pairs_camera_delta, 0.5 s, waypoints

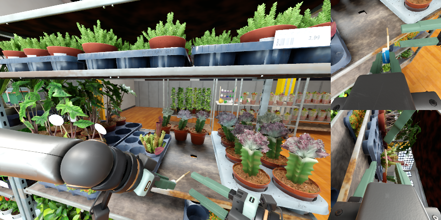R 82 208 347, -71 -13 69, 9 -99 -9, 40. L 7 199 342, 54 52 66, 71 16 -69, 15. Camera 1502, 0 -97 -22

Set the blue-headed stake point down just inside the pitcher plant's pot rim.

R: position x=-32 y=-7 z=+26 rotation rx=+0.6 ry=+1.6 rz=+0.0 grip=-14 | L: position x=+1 y=+0 z=+0 rotation rx=+0.0 ry=+0.0 rz=-0.1 grip=-5
